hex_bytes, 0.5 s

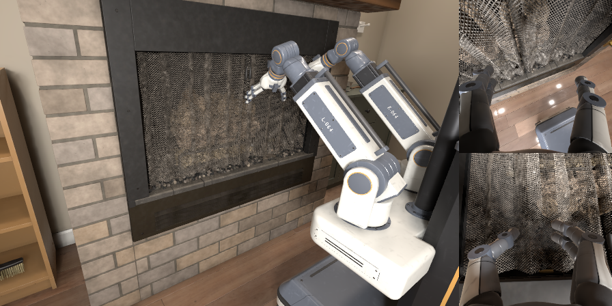R 319 122 1190, -45 57 68, -83 0 -55, 52, tips 0 -36 146, 12 33 146, -12 34 146. L 149 177 1033, -10 69 71, 99 0 14, 126, tips 0 75 145, 12 -74 147, -12 -74 146. Camera 1104, 1 37 93, 100 -3 0

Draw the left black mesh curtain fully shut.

done
